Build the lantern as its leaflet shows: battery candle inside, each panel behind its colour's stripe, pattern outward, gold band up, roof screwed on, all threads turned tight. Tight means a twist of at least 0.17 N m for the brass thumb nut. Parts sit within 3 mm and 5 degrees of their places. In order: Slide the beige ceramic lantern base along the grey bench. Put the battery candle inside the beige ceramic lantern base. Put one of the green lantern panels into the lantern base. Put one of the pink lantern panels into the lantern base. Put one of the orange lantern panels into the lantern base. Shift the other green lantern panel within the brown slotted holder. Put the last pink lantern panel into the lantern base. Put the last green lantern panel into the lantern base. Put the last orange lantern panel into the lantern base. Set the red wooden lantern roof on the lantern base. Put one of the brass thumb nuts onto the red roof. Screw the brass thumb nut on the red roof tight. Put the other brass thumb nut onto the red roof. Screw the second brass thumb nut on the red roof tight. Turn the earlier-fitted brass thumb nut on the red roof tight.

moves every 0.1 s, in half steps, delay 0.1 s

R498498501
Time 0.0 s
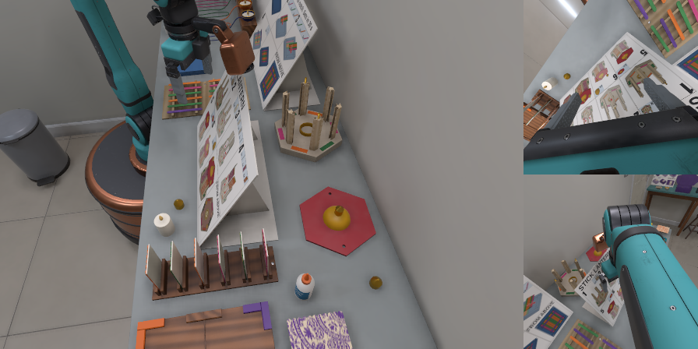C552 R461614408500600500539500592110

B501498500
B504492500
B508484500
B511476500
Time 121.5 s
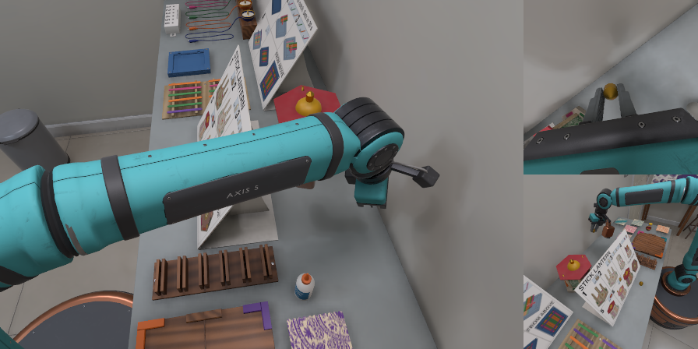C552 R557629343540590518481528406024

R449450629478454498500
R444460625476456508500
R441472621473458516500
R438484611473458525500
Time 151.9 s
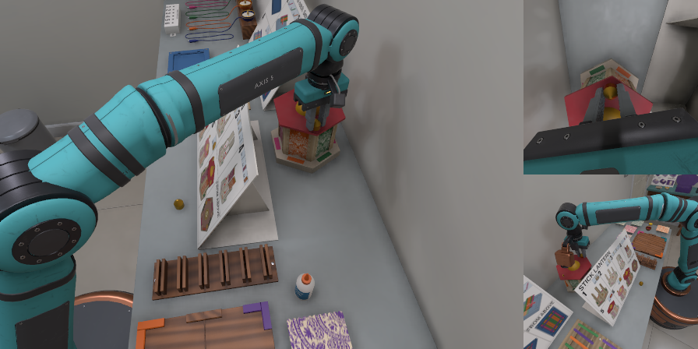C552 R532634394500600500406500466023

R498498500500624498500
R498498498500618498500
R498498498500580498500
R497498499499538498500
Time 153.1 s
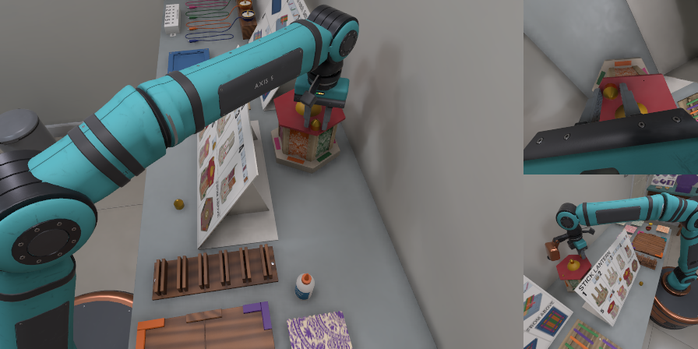C552 R532634394500600500401500516032

R498496498500376500500
R498496498500376500500
R498496499500376500500
R498498499500376500500
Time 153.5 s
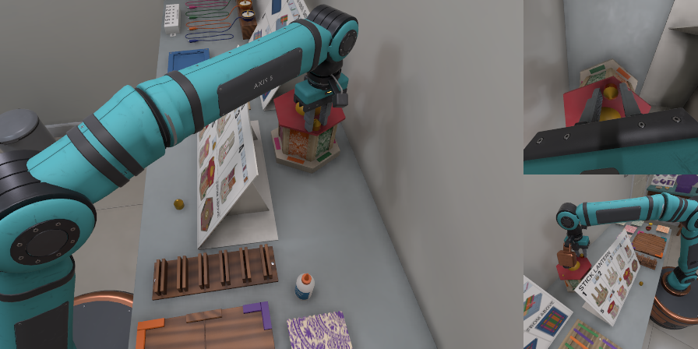C552 R532634394500600500418500442032

R496496499500376500500
R496496498498376501500
R497496499498376501500
R498496501498378501500
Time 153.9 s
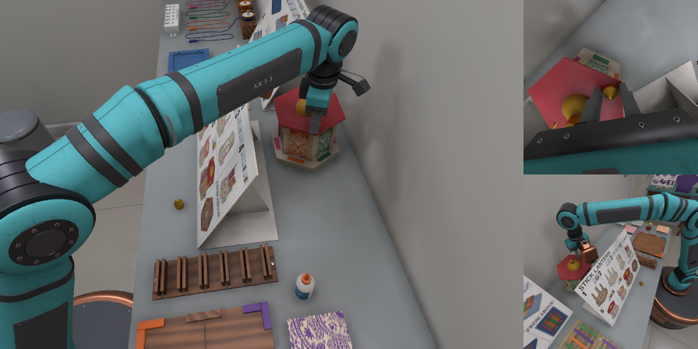C552 R532634393500600500483500401032

R498498500500384500500
R498498500500420500500
hold
R498496499
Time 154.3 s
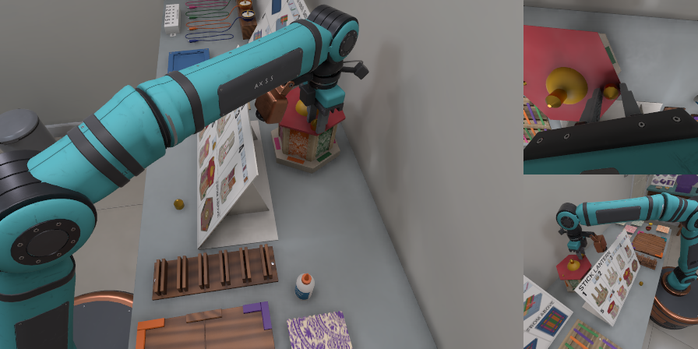C552 R532634394500600500545500410032

R496496498
R496496498500500500500
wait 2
R498498499501522498484
R498496499501548498500
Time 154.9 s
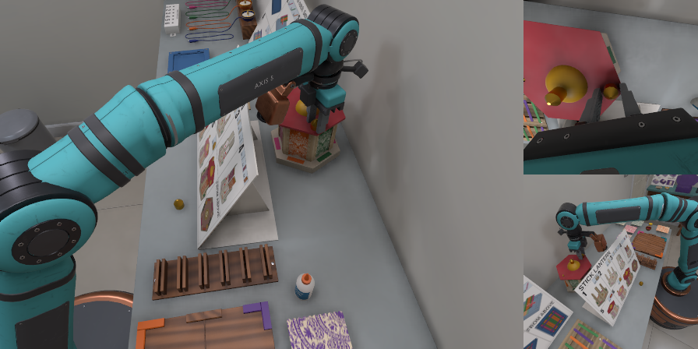C552 R532634394500600500546500411032

R496496498500580500500
R496496499500604500500
R496496499500618500500
R496496500500624500500
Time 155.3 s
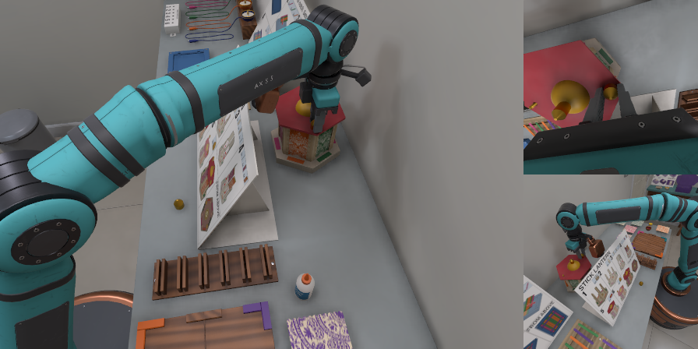C552 R532634394500600500505500400024

R496496499500624500490
R497496499500624500500
R497496499500624500500
R497496500500624500500
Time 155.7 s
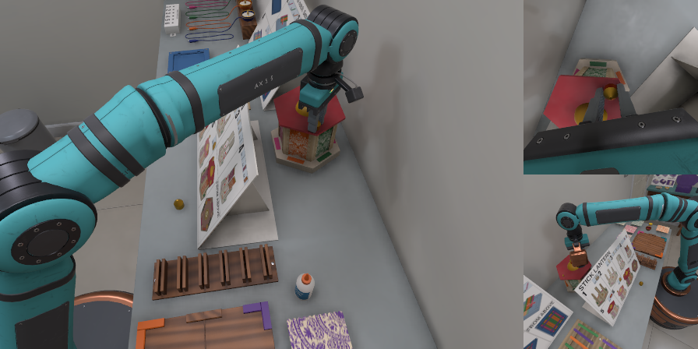C552 R532634393500600500433500425024

R497496500501624498500
R498496499501624498500
R498496499501624498500
R498496500500616498500
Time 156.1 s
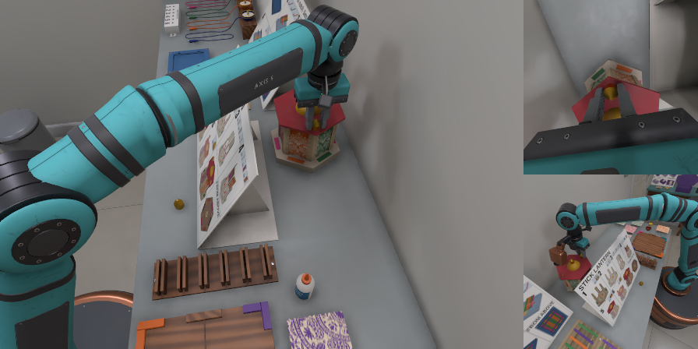C552 R532634393500600500400500494024

R498496500500580498500
R498496501499540498500
hold
hold
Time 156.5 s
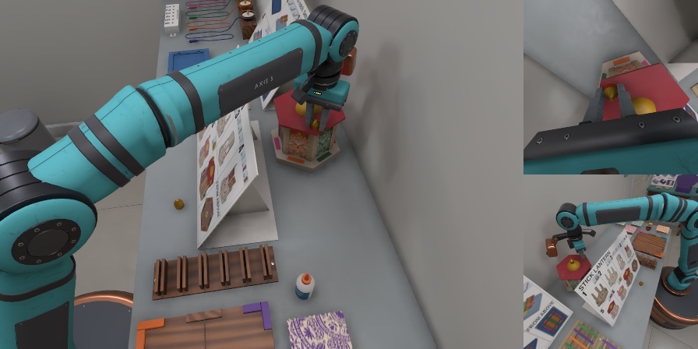C552 R532634393500600500412500547024

hold
R497496499502476499510
R497496499502452499508
R497496499500418500500
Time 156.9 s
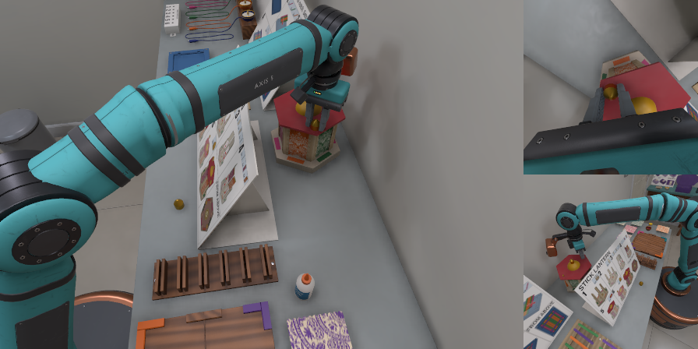C552 R532634393500600500411500546027

R497496499499396498500
R498496499500380500500
R498496498500376500500
R498496498500376500500
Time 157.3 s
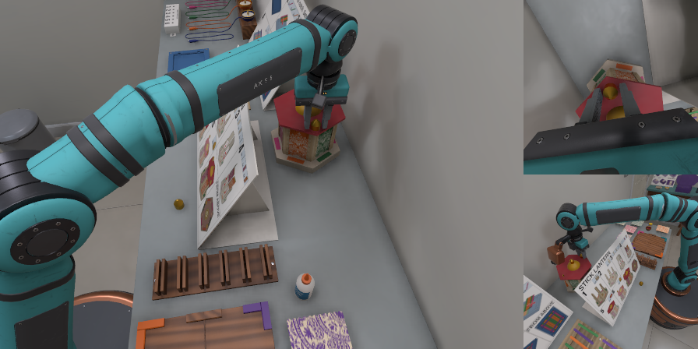C552 R532634394500600500401500488032

R498498499500376500500
R498498499500376500500
R497498500500376500500
R497496500498376501500
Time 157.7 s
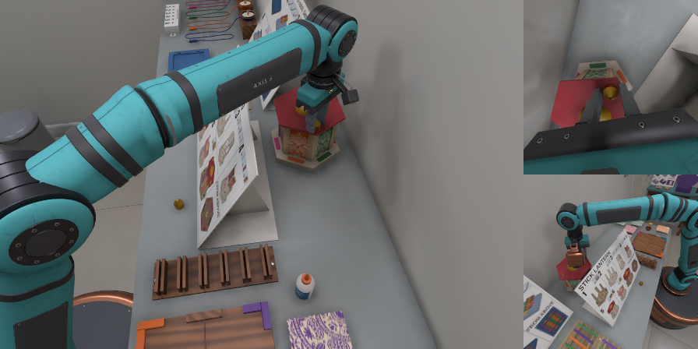C552 R532634394500600500438500421032

R497496499498376501500
R498496499498376501500
R498498498500384500500
R498496500500420500500
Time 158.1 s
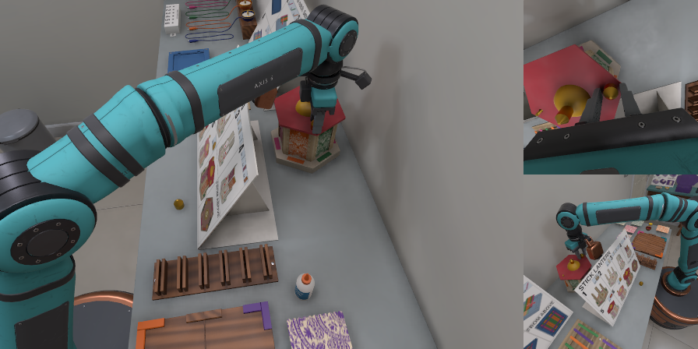C552 R532634394500600500512500401032

R498496499
R498496499500490500500
R496498498
hold
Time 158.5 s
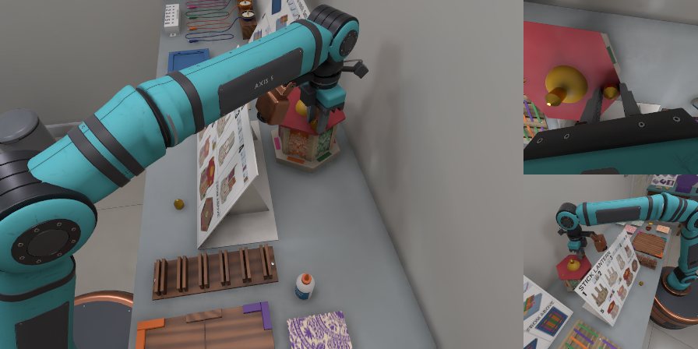C552 R532634394500600500546500411032

R496498498498504499468
R498496499498520499500
R497496501500542500500
R498496499501574498500
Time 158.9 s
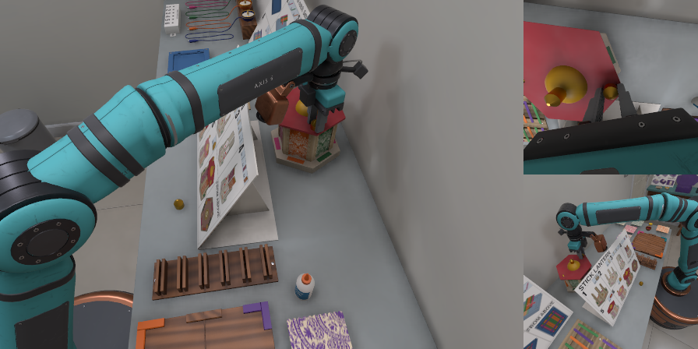C552 R532634394500600500543500410024

R498496499501596498500
R498496500500610500500
R498496500502614500500
R498496498502614500500
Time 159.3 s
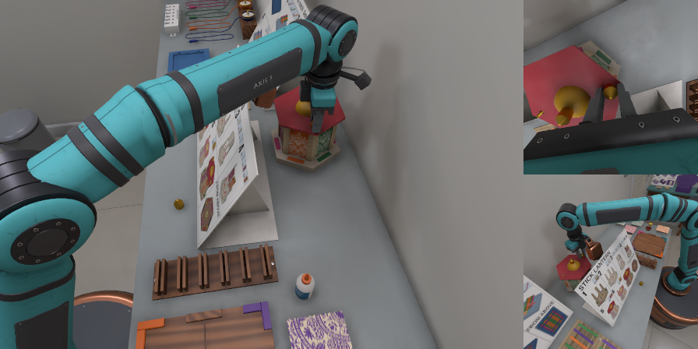C552 R532634394500600500491500400024

R498496499502614499500
R497496499502614499500
R499496498502614499500
R499496499501614499500
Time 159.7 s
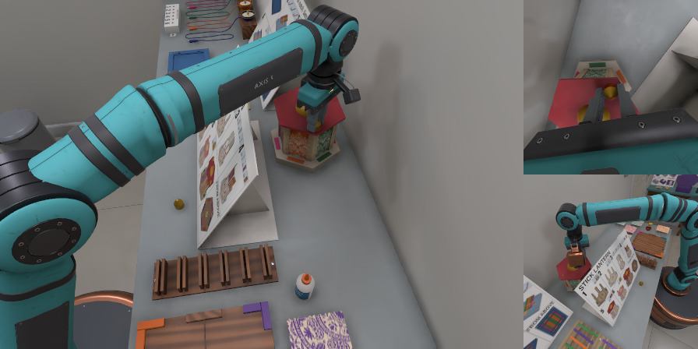C552 R532634394500600500427500431024

R498496499501614498500
R498496499501614498500
R498496500500608498500
R498496498500584498500
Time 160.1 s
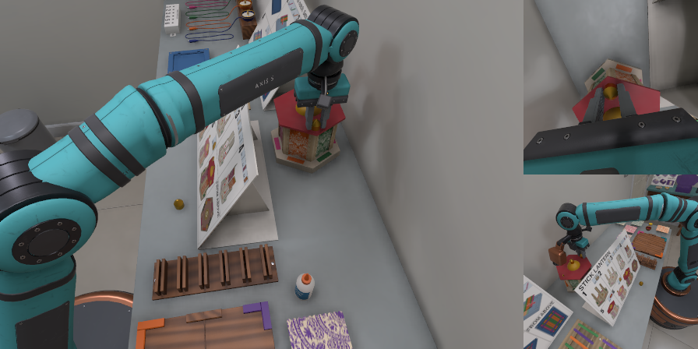C552 R532634394500600500400500496024

R498496498500558498500
R498496499499540498500
R497496499499532498500
R497496499499520498500
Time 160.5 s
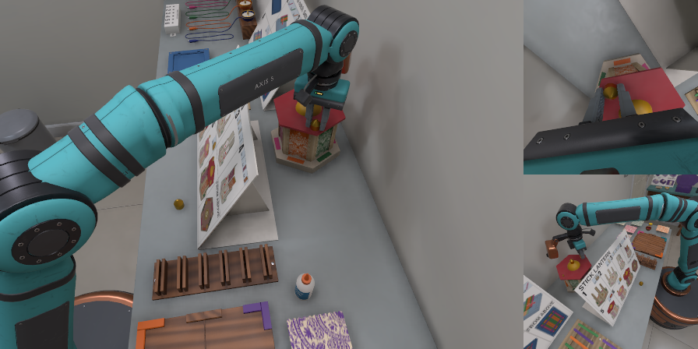C552 R532634394500600500408500539024

hold
hold
hold
R497496499500478500510
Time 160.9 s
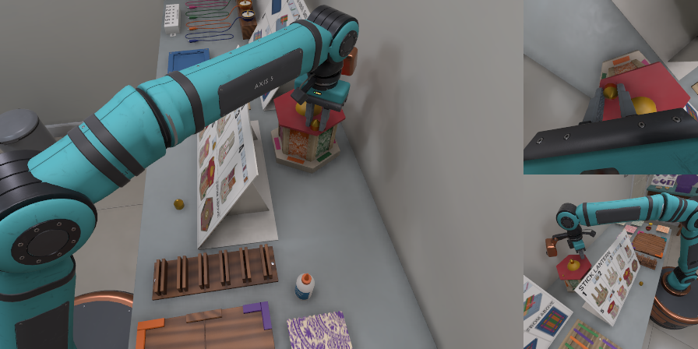C552 R532634394500600500412500547024

R497496499500454500508
R497496499499420498500
R497498499499396498500
R498498499500380500500
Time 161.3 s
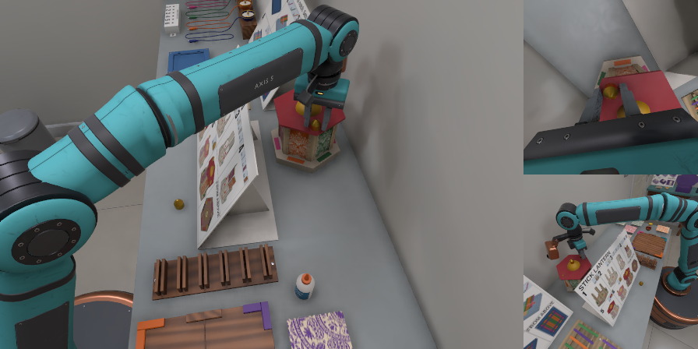C552 R532634394500600500403500524032

R498496498500376500500
R498496498500376500500
R496496499500376500500
R498496499500376500500
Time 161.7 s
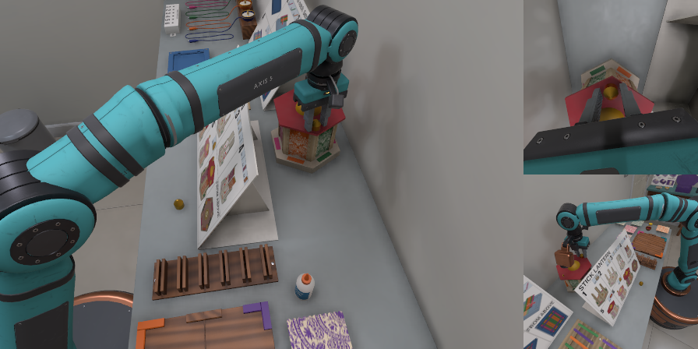C552 R532634394500600500413500451032

R498496499500376500500
R499496498498376501500
R497498499498376501500
R498498499498378501500
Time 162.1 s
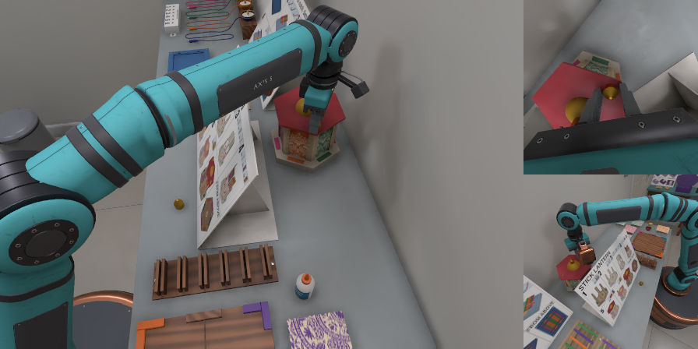C552 R532634393500600500473501404032

R496498500500384500500
R496496500500420500500
hold
hold
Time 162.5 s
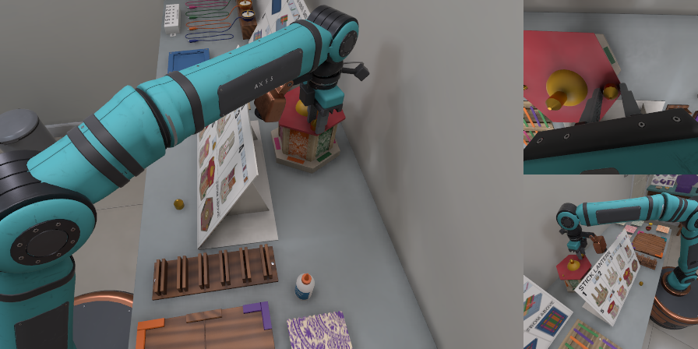C552 R532634394500600500542500409032

hold
hold
R498498499500520500468
R498498499500540500500
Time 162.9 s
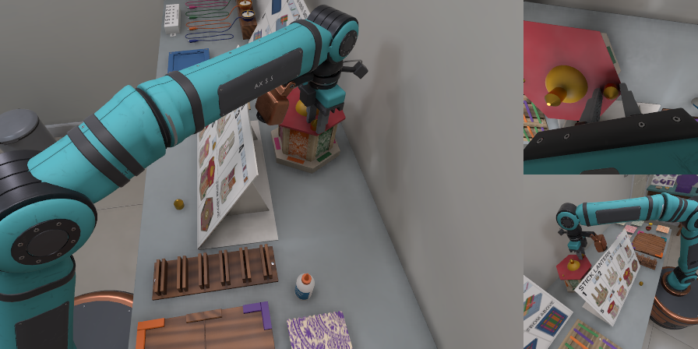C552 R532634394500600500545500411028

R498498499500554500500
R498498499500558500500
R498498499501558498500
R498496500500558498500
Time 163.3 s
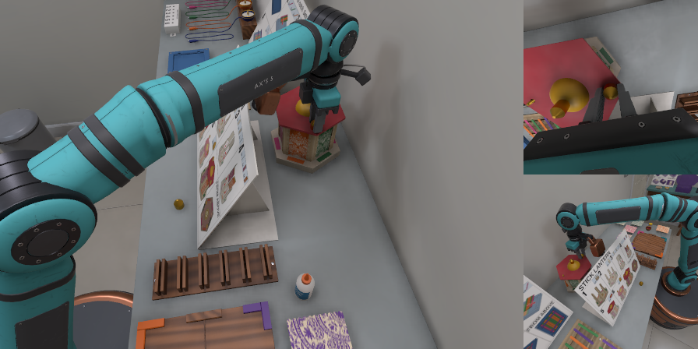C552 R532634394500600500514500401024

R498496500500558500500
R498496500500558500500
R496496498500558500500
R496496499500558500500
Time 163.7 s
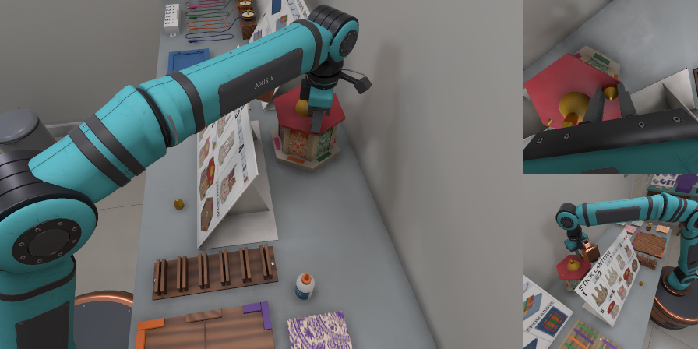C552 R532634394500600500479500402024

R496498499502558499500
R497498499502560499500
R497498499502560499500
R497496499500560500500
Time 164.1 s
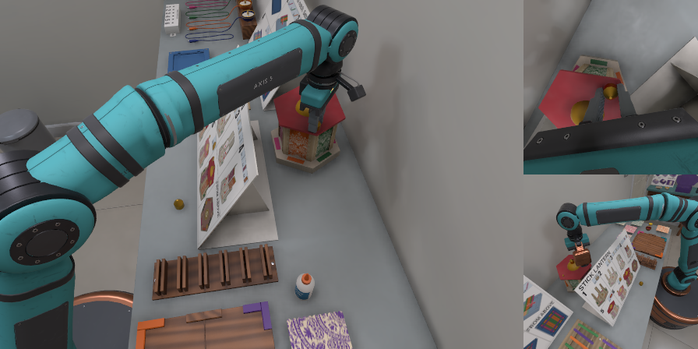C552 R532634394500600500445500416024

R497496500500558500500
R499496498500558500500
R499496499500560500500
R498496499501560498500
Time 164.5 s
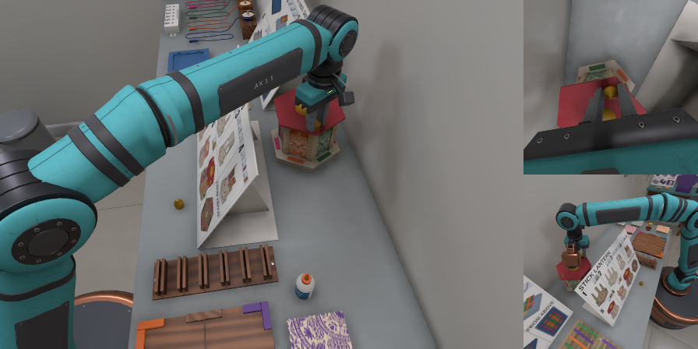C552 R532634394500600500419500441025

R497496501501558498500
R497498501501558498500
R498498499500558500500
R498498499500558500500
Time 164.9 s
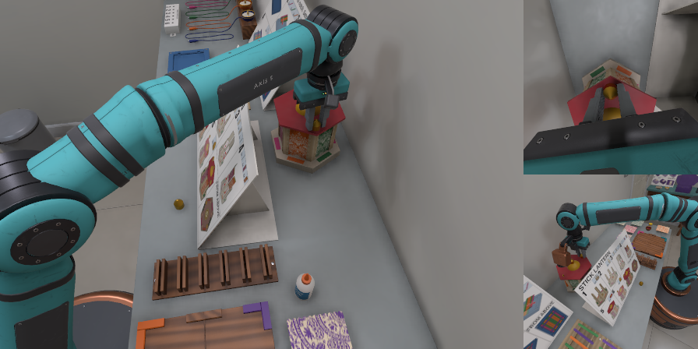C552 R532634394500600500404500474024

R498496500500560500500
R498496500500560498500
R498496498500560498500
R498496498500558498500
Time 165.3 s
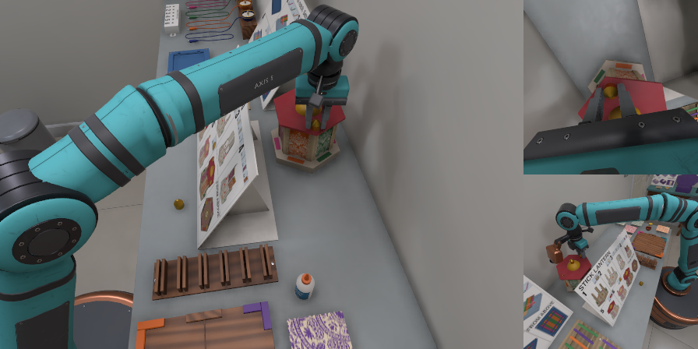C552 R532634394500600500400500510025

R498496498500558500500
R498498499500554500500
R497498499500538500500
hold
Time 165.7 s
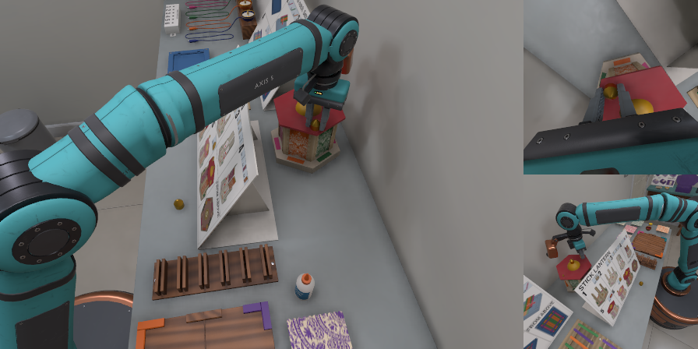C552 R532634394500600500410500543024

hold
hold
R497498499502502499510
R497498499502502499509
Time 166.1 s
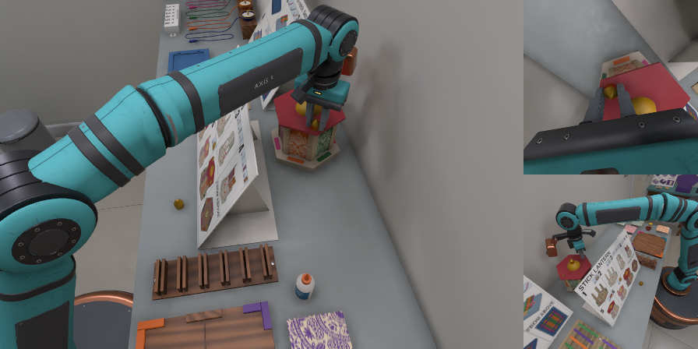C552 R532634394500600500412500547024

R497496499
hold
hold
hold
R497470499500498500513
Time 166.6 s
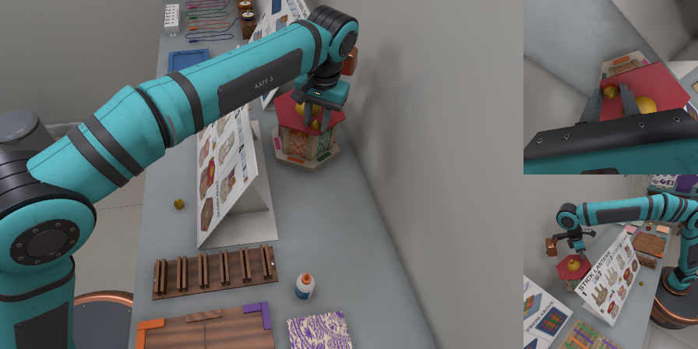C552 R532634394500600500412500548032

R497440499499496498500
R492404498505488493500
R483388498511478487500
R468384494519468477500
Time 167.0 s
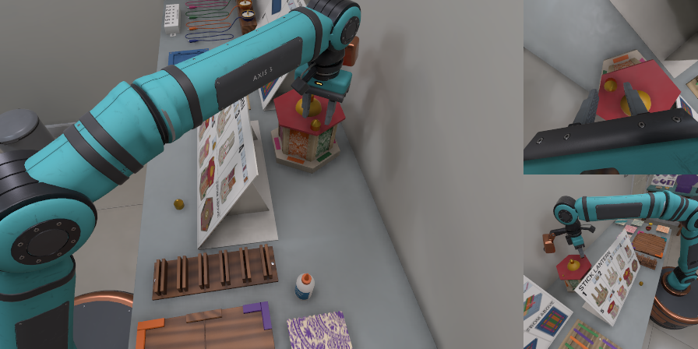C552 R532626394501600501411501545045

R457394493525464469500
R446410489528460463500
R438420485528458459500
R426434482524456454500
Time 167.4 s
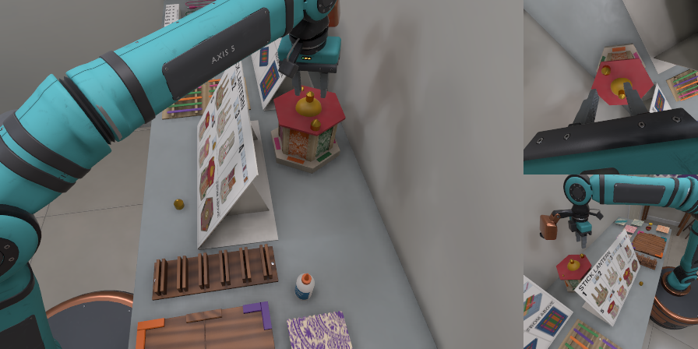C552 R526607393516597516404512526045

R416444480522454452500
R405456476514452451500
R396466469507452453500
R386480463498452456500
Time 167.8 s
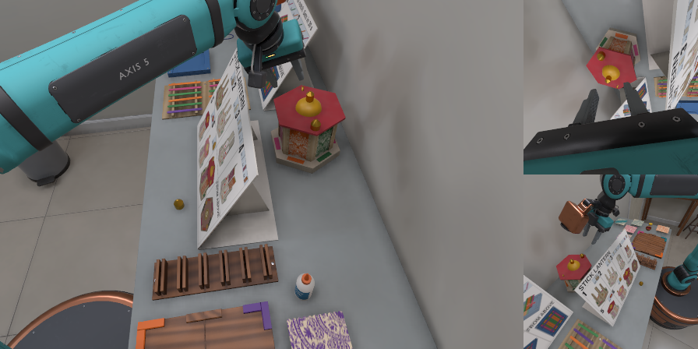C552 R511597390535586536407537502045

R377494458489450462500
R374512454479450470500
R373528453470450477500
R377542452462450487500
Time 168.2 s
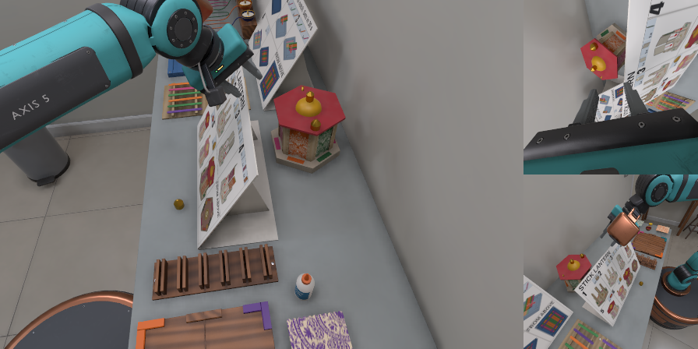C552 R491595382544578545424559472045

R383554452457452497500
R393568455455456506500
R402578458455458512500
R411586461456460517500
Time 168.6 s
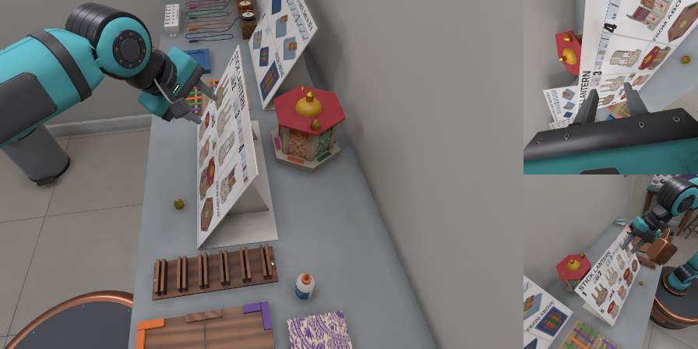C552 R470605374536586537441552438045

R418594461457460519500
R428604464460464522500
R435612468463466524500
R444622472468470525500
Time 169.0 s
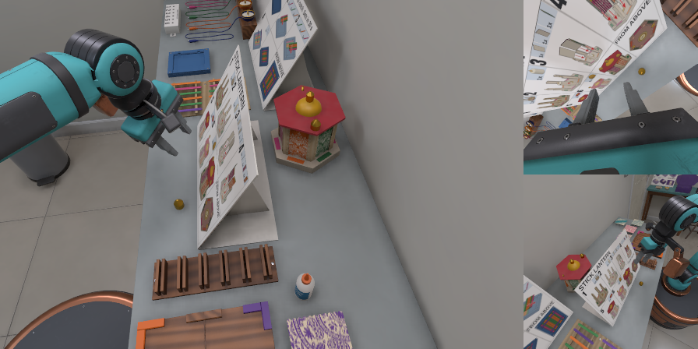C552 R455622367520596520456527414045

R454630474471472524500
R465636481477476519500
R475632488482478515500
R485612492490484509500
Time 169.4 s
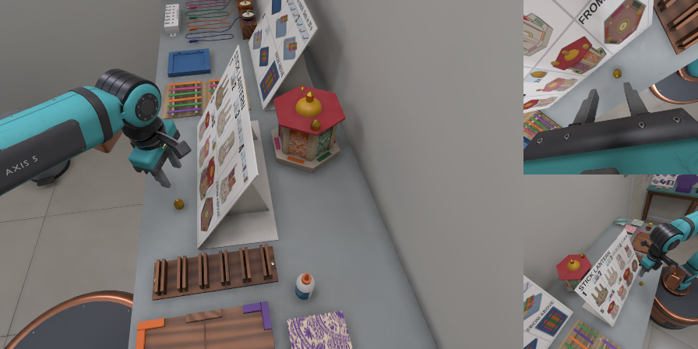C552 R447645363504600505471506404045

R490584494495490505500
R495546495499494502500
R496518499
hold
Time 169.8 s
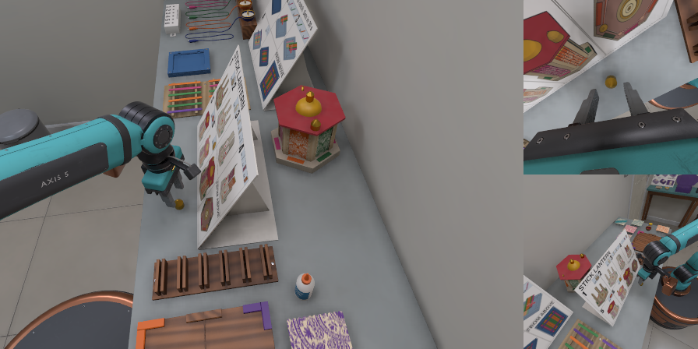C552 R445662362500600500479500402045

R498498500
hold
R498500498
R498516498
R498532498
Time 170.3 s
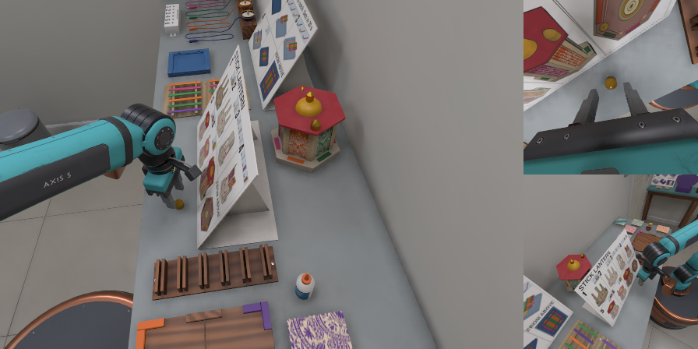C552 R445663362500600500479500402045

R498544500
R498542500
R498528498
hold
